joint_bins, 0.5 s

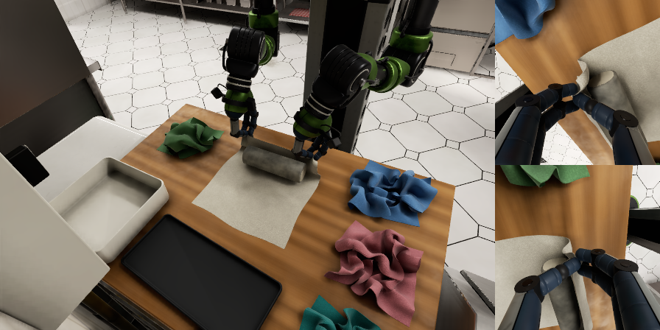R joints -21 -2 121 -12 -90 -160, 435 -101 72, -15 0 -99, -99 3 15, 0, tips 0 -4 141, 12 6 144, -12 6 144. L joints -15 -2 120 15 -87 165, 436 92 67, -15 0 -99, 81 -58 -12, 0, tips 0 3 141, 12 -8 144, -12 -3 143. Torso joints 686. Base. Camera 960 251 600, -57 -39 -72, -50 87 -7

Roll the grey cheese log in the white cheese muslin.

137 158 92 136 116 123 0 128 128 128 128 128 128 128 128 128 136 156 96 139 111 123 0 128 127 128 128 128 128 128 129 127 128 128 128 128
